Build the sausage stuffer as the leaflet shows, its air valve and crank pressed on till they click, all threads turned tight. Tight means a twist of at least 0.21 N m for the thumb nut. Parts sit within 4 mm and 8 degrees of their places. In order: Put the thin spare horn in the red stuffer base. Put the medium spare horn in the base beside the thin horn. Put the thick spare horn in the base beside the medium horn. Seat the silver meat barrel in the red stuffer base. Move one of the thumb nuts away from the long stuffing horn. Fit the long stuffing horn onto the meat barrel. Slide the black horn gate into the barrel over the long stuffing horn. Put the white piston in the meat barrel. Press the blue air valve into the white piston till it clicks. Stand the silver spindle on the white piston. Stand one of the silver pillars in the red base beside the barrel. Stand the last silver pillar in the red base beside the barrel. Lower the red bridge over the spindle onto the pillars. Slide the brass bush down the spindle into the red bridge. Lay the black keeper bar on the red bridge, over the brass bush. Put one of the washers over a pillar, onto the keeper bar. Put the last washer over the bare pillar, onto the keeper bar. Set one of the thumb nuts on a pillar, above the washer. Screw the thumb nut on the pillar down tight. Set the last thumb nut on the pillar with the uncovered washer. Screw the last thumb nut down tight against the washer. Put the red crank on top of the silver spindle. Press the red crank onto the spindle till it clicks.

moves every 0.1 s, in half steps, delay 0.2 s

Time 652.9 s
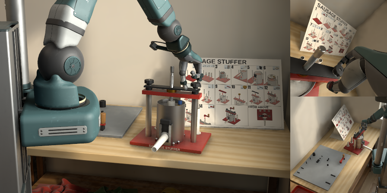C515 R541580596506600506574491567033t515515624i515583625m506543574e472468529

R501500498
R501500496i501495500
R504498489500502500500
R506498481500504500500i500495500
R504498474500504500500
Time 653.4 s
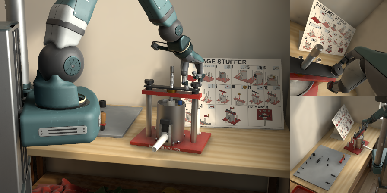C515 R541580596506600506574491566032t515515624i515581625m506543574e472468528

R498500472500504500500i500493499
R490500472500504500500
R485500474i501492499
R479500479
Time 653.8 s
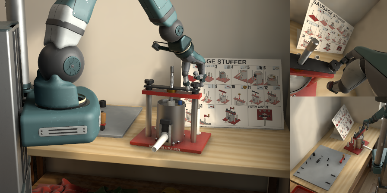C515 R542580592507600506576491565032t515515624i515581626m506543574e472468527

R477498487i501494500
R475500494500498500500
R477500501500496500500i500499500
R479500508500494500500i500502500
